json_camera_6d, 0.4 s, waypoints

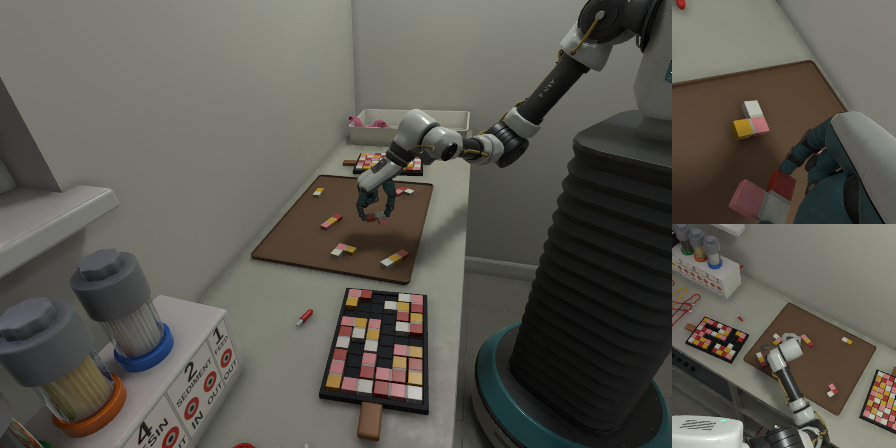R 96 -24 876, 6 85 53, -98 15 -14, 27, tips 15 18 124, 15 74 125, 6 45 62, -10 43 56, -22 41 51. Base. Camera 526, -7 -84 -53
{"arm": {"position": [0.096, -0.024, 0.876], "rotation": [0.196, 0.509, -0.838, -0.979, 0.151, -0.137], "gripper": 0.027, "thumb": [0.015, 0.018, 0.124], "index": [0.015, 0.074, 0.125], "middle": [0.006, 0.045, 0.062], "ring": [-0.010, 0.043, 0.056], "little": [-0.022, 0.041, 0.051]}, "base": [0.000, 0.000, 0.000]}

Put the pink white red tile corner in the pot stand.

{"arm": {"position": [0.089, 0.033, 0.799], "rotation": [0.616, 0.376, -0.692, -0.785, 0.363, -0.501], "gripper": 0.012, "thumb": [0.016, 0.029, 0.122], "index": [0.016, 0.063, 0.123], "middle": [0.007, 0.045, 0.062], "ring": [-0.010, 0.043, 0.056], "little": [-0.022, 0.041, 0.051]}, "base": [0.000, 0.000, 0.000]}
